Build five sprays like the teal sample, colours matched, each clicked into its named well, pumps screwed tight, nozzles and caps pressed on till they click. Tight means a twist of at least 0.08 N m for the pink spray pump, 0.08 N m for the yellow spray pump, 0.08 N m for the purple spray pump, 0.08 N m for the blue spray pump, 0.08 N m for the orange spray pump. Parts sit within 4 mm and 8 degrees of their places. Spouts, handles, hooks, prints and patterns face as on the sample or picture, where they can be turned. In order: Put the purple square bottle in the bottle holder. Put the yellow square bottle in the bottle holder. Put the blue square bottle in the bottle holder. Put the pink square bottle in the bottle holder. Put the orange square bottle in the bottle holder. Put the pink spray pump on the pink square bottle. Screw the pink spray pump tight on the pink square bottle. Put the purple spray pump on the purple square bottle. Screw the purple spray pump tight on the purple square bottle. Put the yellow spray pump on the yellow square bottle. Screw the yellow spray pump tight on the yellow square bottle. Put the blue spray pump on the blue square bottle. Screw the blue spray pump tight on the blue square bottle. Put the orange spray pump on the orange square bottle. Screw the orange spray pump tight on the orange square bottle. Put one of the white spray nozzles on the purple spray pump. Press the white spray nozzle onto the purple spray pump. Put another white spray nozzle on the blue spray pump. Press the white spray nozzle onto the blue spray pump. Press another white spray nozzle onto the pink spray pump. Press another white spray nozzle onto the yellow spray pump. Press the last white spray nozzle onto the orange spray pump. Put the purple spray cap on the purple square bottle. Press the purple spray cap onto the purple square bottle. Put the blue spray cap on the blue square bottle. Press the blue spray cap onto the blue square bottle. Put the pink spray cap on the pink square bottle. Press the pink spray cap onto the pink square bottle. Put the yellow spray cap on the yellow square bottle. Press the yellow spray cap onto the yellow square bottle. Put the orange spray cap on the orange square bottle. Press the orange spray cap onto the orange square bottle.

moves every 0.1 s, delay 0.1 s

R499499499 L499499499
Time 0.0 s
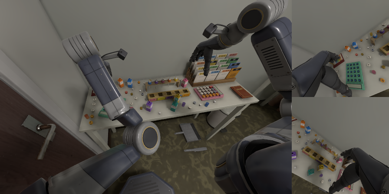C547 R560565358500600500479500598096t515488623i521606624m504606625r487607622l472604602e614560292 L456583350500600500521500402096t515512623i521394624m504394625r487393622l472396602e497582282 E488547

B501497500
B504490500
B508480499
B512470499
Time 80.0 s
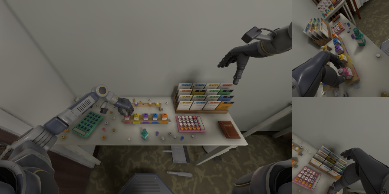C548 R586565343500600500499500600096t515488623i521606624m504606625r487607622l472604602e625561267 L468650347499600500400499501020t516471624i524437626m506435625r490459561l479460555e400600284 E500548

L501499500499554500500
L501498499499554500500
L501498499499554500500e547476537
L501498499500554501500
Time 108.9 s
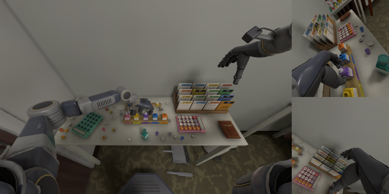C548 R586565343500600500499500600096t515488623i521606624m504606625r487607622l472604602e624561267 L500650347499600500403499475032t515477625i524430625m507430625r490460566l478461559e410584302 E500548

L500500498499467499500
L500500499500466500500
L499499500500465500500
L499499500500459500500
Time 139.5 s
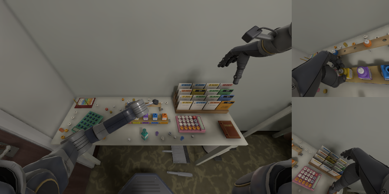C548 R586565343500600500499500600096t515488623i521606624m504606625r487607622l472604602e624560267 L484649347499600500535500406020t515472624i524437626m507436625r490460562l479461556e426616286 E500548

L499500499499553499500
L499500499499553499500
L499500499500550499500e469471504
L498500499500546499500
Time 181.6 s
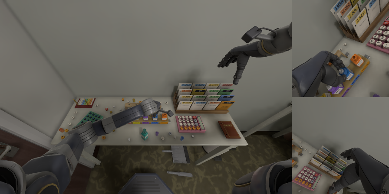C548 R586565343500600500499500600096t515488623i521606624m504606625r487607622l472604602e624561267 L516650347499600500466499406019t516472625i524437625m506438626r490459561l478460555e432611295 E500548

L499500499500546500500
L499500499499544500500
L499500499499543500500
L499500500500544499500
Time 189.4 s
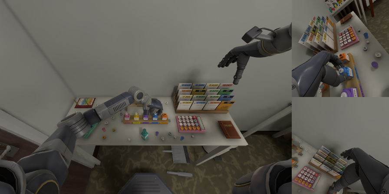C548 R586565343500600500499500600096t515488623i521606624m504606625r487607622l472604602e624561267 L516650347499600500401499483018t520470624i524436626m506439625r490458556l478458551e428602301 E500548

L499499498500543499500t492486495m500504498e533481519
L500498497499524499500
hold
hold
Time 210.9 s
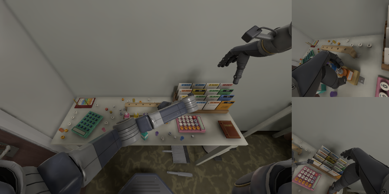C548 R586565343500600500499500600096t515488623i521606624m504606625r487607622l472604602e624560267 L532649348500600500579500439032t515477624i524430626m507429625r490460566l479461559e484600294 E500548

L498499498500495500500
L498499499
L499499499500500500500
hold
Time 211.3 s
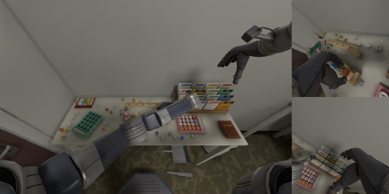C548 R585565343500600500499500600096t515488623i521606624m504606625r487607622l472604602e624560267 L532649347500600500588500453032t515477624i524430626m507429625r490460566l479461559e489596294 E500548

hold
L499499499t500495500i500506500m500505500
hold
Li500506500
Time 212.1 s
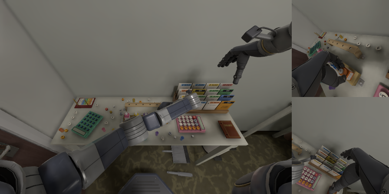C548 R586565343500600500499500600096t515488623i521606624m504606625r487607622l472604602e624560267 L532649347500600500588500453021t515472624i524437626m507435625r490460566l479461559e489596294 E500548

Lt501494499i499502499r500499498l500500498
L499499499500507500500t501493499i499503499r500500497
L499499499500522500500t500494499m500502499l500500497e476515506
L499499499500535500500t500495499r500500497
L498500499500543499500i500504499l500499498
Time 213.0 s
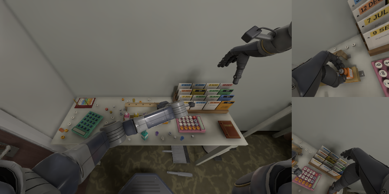C548 R586565343500600500499500600096t515488623i521606624m504606625r487607622l472604602e624560267 L532649347500600500530500405020t515472624i524438626m507436625r490460561l479460555e463610296 E500548

L499500499500553499500e459504500
L499499499500551499500
L499499499500549499500
L499500499500547499500
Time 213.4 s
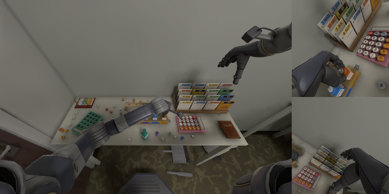C548 R586565343500600500499500600096t515488623i521606624m504606625r487607622l472604602e624560267 L532649347500600500445500416020t515472624i524437626m507436625r490459561l479460555e446613296 E500548

L499500500500545499500
L499500500499544500500
L499499500499545500500
L499499500499545500500
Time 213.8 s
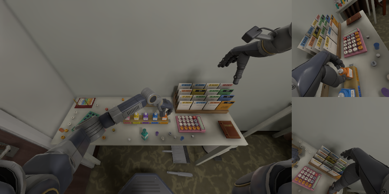C548 R586565343500600500499500600096t515488623i521606624m504606625r487607622l472604602e624560267 L532650347499600500404499471020t515472624i524437626m507436625r490459561l479460555e442607300 E500548

L499500500500544500500
L499499499500543499500
L499498499499536499500
L499498499499520500500
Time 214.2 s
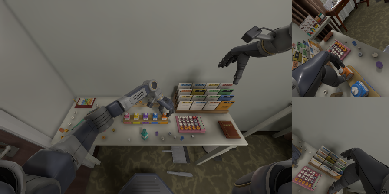C548 R586565343500600500499500600096t515488623i521606624m504606625r487607622l472604602e624560267 L532650347499600500404499529020t515472624i524437626m507436625r490459561l479460555e454598307 E500548

L499498499500506500500
hold
L499499499
hold
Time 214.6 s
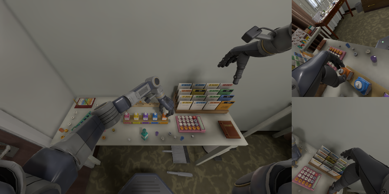C548 R586565343500600500499500600096t515488623i521606624m504606625r487607622l472604602e624560267 L532650347500600500415500552020t515472624i524437626m507436625r490459561l479460555e460593308 E500548

hold
Lt499497499i499502499m500501500
Lt500499500i500501500m500501500
Lt500501500i500499500m500499500
Lt500503500i500497500m500497500
Lt500504500i500496500m500496500
Lt500505500i500493500m500495500r500500501l500500501
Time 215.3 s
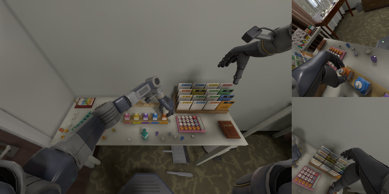C548 R586565343500600500499500600096t515488623i521606624m504606625r487607622l472604602e624560267 L532650347500600500415500552023t515473624i524436626m507435625r490459561l479460555e460593308 E500548

Lt500502500r500500502l500500502
hold
Li499499499r500500502l500500502
Lr500500502
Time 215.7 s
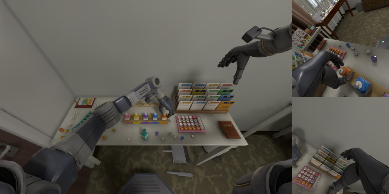C548 R586565343500600500499500600096t515488623i521606624m504606625r487607622l472604602e624560267 L532650347500600500415500552032t515477624i524429626m507430625r490460563l478460557e460593308 E500548

L499499498500493500500
L498500499500477500500r500500502l500501501e473515496
L498500499500464500500
L498500498500456500500
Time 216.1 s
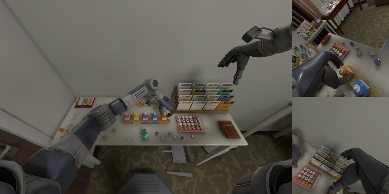C548 R586565343500600500499500600096t515488623i521606624m504606625r487607622l472604602e624560267 L532650347499600500407500538032t515477624i524429625m507430625r490460565l478460558e454597307 E500548

L500499497500452500500i500501500l501500501e478534476
L500498498500452499500l501500501e490534473
L500498499501453499500
L500499499501453500500
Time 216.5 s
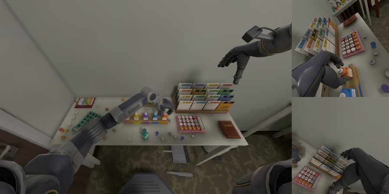C548 R586565343500600500499500600096t515488623i521606624m504606625r487607622l472604602e624560267 L532650347500600500408500462032t515477624i523430625m507430625r490460566l479461560e444610298 E500548

L500499499500453500500
L499500499500452500500
L499500499500449501500
L499500499500447501500
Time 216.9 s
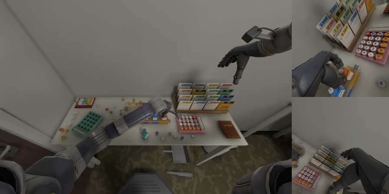C548 R586565343500600500499500600096t515488623i521606624m504606625r487607622l472604602e624560267 L532650347501600500456500410032t515477624i523430625m507430625r490460566l479461560e448616292 E500548

L499500499500447501500e542489505
L499500499500447501500
L499499499500447501500
L499499498500449501500
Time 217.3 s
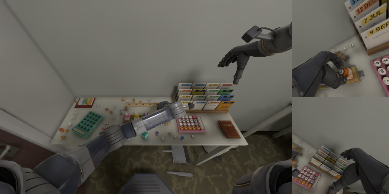C548 R586565343500600500499500600096t515488623i521606624m504606625r487607622l472604602e624560267 L532650347501600500533500406032t515477624i523430625m507430625r490460566l479461560e465613293 E500548

L499499498500453500500
L499499498500457500500
L499499498500470500500
L499499497500487500500
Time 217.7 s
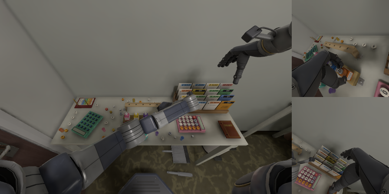C548 R586565343500600500499500600096t515488623i521606624m504606625r487607622l472604602e624560267 L532649347500600501585500448032t515477624i523430625m507430625r490460566l479461560e486601292 E500548

L498499498
hold
Lt500499500i500499500
Lt500495500i500503500m500505500
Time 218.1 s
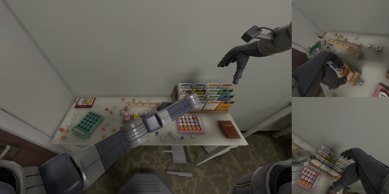C548 R586565343500600500499500600096t515488623i521606624m504606625r487607622l472604602e624560267 L532649347500600501588500453032t515477624i523430625m507430625r490460566l479461560e490598292 E500548

hold
Lt500495500
Lt499496500i500504500m500505500
Lt499501500m500505500
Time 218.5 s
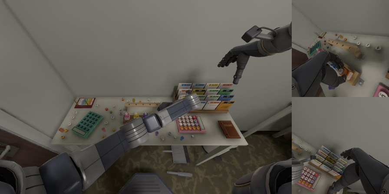C548 R586565343500600500499500600096t515488623i521606624m504606625r487607622l472604602e624560267 L532649347500600500588500453024t516472624i523433625m507434625r490460566l479461560e489598292 E500548

Li500503501m499500500
Li500504501
Li500505500
Li500507500
Lt501495499i500503499m500503499r500500499l500500499
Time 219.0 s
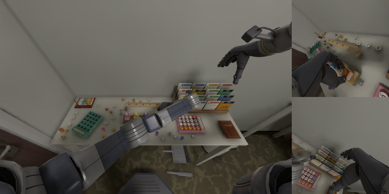C548 R586565343500600500499500600096t515488623i521606624m504606625r487607622l472604602e624560267 L532649347500600501588500453023t515474625i524436626m506435625r490460566l479461560e490598292 E500548

Lt501494499r500500497l500500498
Ll500500497
L499499499500511500500t500496499i499503498r500500497
L499499500500527500500r500500497l500500498e472521504
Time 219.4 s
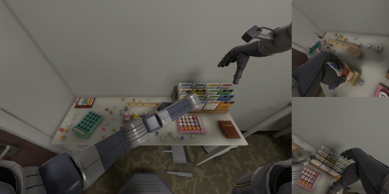C548 R586565343500600500499500600096t515488623i521606624m504606625r487607622l472604602e624560267 L532649347500600500587500451020t515472624i524437626m506436625r490460564l479461557e489598292 E500548

L499499500500538500500l500499498
L498500499500545500500r499499498
L499500499500550500500
L499499498500552500500e451520499
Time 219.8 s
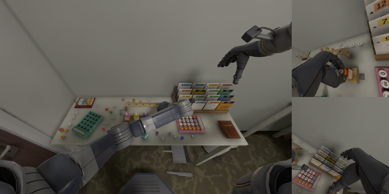C548 R586565343500600500499500600096t515488623i521606624m504606625r487607622l472604602e624560267 L532650347500600500544500410020t515473624i524438625m506437625r490459561l478460555e474609293 E500548

L499499498500552500500
L499500499500552500500
L499499499500552499500e463504500
L499499499500551499500
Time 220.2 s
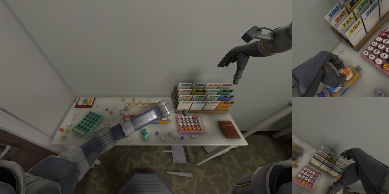C548 R586565343500600500499500600096t515488623i521606624m504606625r487607622l472604602e624560267 L532650347499600500476500403020t515472624i524437625m506436625r490459561l478459555e454616291 E500548

L499500499500550499500
L499500499500549500500
L499499500499548500500
L498499500499547500500
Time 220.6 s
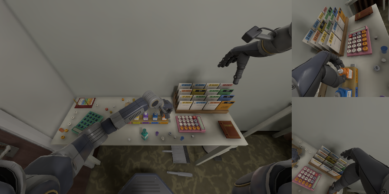C548 R586565343500600500499500600096t515488623i521606624m504606625r487607622l472604602e624560267 L532650347499600501411500454020t515472624i524437625m506436625r490459561l478459555e444614295 E500548

L498500500499547499500
L499500500499547500500
L499499500499546500500
L499498499499540499500
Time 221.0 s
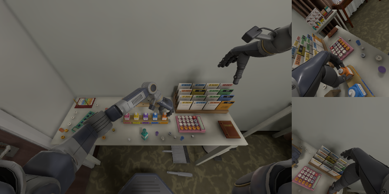C548 R586565343500600500499500600096t515488623i521606624m504606625r487607622l472604602e624560267 L532650347499600500403499523020t515472624i524437625m506436625r490459561l478459555e450604303 E500548

L499498499500523499500t498496499i500503500
L499498499500508500500
hold
hold
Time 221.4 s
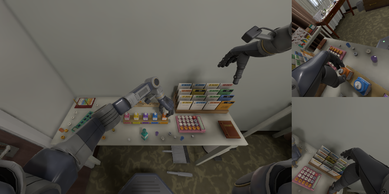C548 R586565343500600500499500600096t515488623i521606624m504606625r487607622l472604602e624560267 L532650347500600500414500551020t515472624i524437626m506436625r490459561l478459555e460596307 E500548

Lt499498499
Lt500499500i500501500m500501500
Lt500501500i500499500m500499500
Lt500502500i500497500m500497500
Lt500504500i500496500m500496500
Lt500504500i500496500m500495500
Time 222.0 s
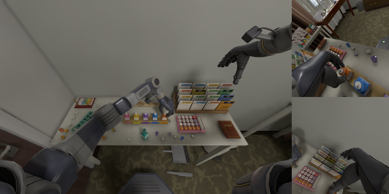C548 R586565343500600500499500600096t515488623i521606624m504606625r487607622l472604602e624560267 L532650347500600500414500551022t515473624i525436626m506436625r490459561l478459555e460595307 E500548

Lt500502500i500494500r500500502l500500501
Li499496499l500501503
Lr500500503l501502503
Lt501500500i499500500l501501503
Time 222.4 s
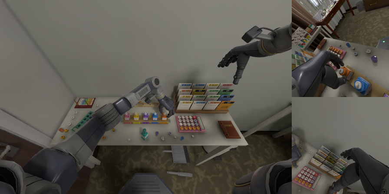C548 R586565343500600500499500600096t515488623i521606624m504606625r487607622l472604602e624560267 L532650347500600500414500550031t514476624i524430626m506430625r490459562l478460556e460595307 E500548

L499500498500496500500r500500502
L499500499500480500500r500500502
L498500499500465500500l500500501e465524489
L498499498500458500500
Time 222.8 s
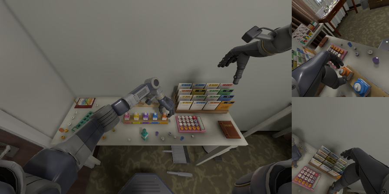C548 R586565343500600500499500600096t515488623i521606624m504606625r487607622l472604602e624560267 L532650347499600500408500539031t515476624i523430626m506430625r490459565l479461559e456599306 E500548

L499498498500455499500r500501501
L500498498500454499500
L500499499500453500500
L500499499500453500500
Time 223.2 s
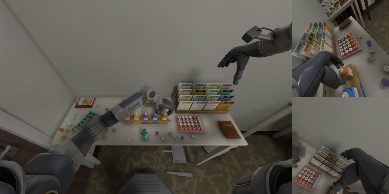C548 R586565343500600500499500600096t515488623i521606624m504606625r487607622l472604602e624560267 L532650347500600500402500482031t515476624i523430626m506430625r490460566l478461560e444609298 E500548

L500499499500452500500
L499499499500451500500
L499499500501450500500
L499500499500449501500e534497501
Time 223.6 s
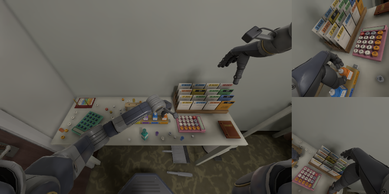C548 R586565343500600500499500600096t515488623i521606624m504606625r487607622l472604602e624561267 L532650347501600499445500416031t515476624i523430626m506430625r490460566l478461560e447616293 E500548

L499500499500448501500
L499499500500448501500
L499500499500449501500
L499499498500450501500
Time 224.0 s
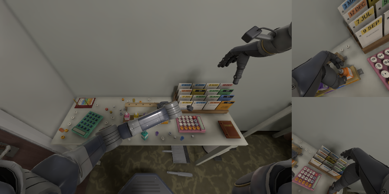C548 R586565343500600500499500600096t515488623i521606624m504606625r487607622l472604602e624560267 L532650347501600500509500400031t515476624i523430626m506430625r490460566l478461560e464613293 E500548

L499499498500452501500e549470502
L499499498500456500500
L498498498500472500500
hold
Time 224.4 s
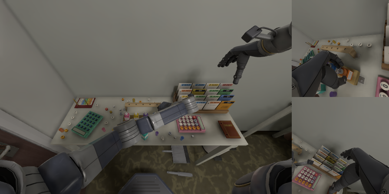C548 R586565343500600500499500600096t515488623i521606624m504606625r487607622l472604602e624560267 L532650347500600501579500439031t515476624i523430626m506430625r490460566l478461560e484601293 E500548

L498499499500499500500
hold
L499500499500500500500t500498500i500504499m500503500
Lt500496500i500506499m500505500
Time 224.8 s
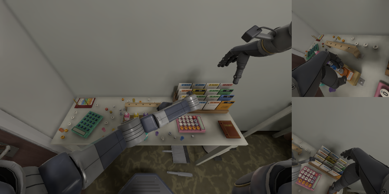C548 R586565343500600500499500600096t515488623i521606624m504606625r487607622l472604602e624560267 L532649347500600500584500446031t515476624i523430626m506430625r490460566l478461560e487599293 E500548

Li500505500
Lt500497500i500504500m500505500
Lt500497500i500503500m500505500
Li500505500m500505500
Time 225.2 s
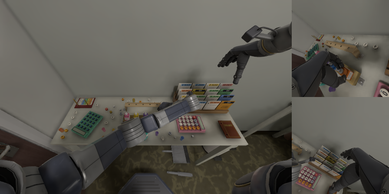C548 R586565343500600500499500600096t515488623i521606624m504606625r487607622l472604602e624560267 L532650347500600500584501446023t515473624i523435625m506435625r490460566l478461560e487599293 E500548

Lt500498500i500501500m500501499
L499499499t500492498i499503499m500503498r500499498l500500498
Lt501485496i499505498m500505497r500500497l501500497
Lt501484495i499507498m500507497
L499499499500502500500t501484496i499508498m500508497r500500497l501499497
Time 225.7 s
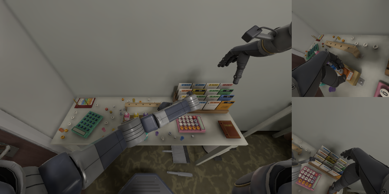C548 R586565343500600500499500600096t515488623i521606624m504606625r487607622l472604602e624560267 L532650347500600500584501446019t515471624i523437625m506437625r490460564l479461558e487599293 E500548

L498499500500517500500r500500497
L498499500500534499500l501500498
L499499499500544499500r500500497l500500498
L499499499500548500500
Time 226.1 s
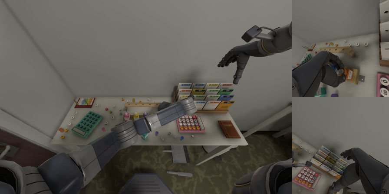C548 R586565343500600500499500600096t515488623i521606624m504606625r487607622l472604602e624560267 L532650347500600500561500421019t515471624i523438625m506437625r490460561l479460555e479605294 E500548

L499499499500550500500t502484495r500499497l500500498e453518500
L499500499500551500500
L499500499500551500500t501484495r500499498l500499498
L499499499500550499500e463505500
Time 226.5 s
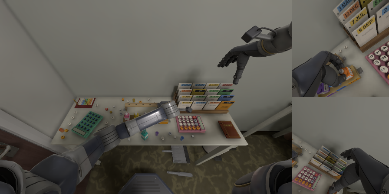C548 R586565343500600500499500600096t515488623i521606624m504606625r487607622l472604602e624560267 L532650347500600500499500400018t516471624i523438625m506438625r490459558l479460553e459614293 E500548

L499499499500550499500
L499500499500549500500t498485495r500499499l500499499
L500499499500548500500
L499499499500547499500t495486496
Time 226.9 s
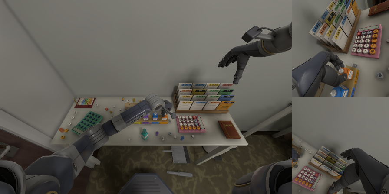C548 R586565343500600500499500600096t515488623i521606624m504606625r487607622l472604602e624560267 L532650347499600499425499434018t520470624i523437625m506438625r490458557l478459551e445615294 E500548

L499499499500547499500t494486496m500506498r499499499
L500499498500548499500
L500499496500543499500i499511497m500504499
L500499496500525499500
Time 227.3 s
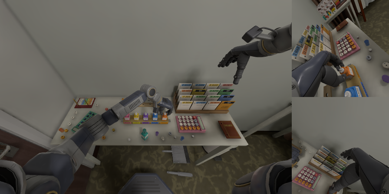C548 R586565343500600500499500600096t515488623i521606624m504606625r487607622l472604602e624560267 L532650348500600500401500490018t516470624i524435626m506440624r490458556l478458551e446607300 E500548

hold
Lt502486496r500499500
hold
L499499498500500500500
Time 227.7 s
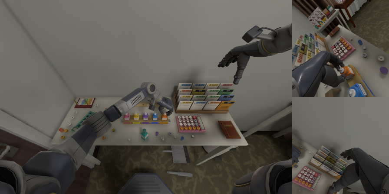C548 R586565343500600500499500600096t515488623i521606624m504606625r487607622l472604602e624560266 L532650348501600500401501511016t513470624i524436626m505441625r490457556l478458551e448604302 E500548

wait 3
L499499499500500500500
Lt503486496i498512496m501501499
hold
hold
Lt502488497i498510497
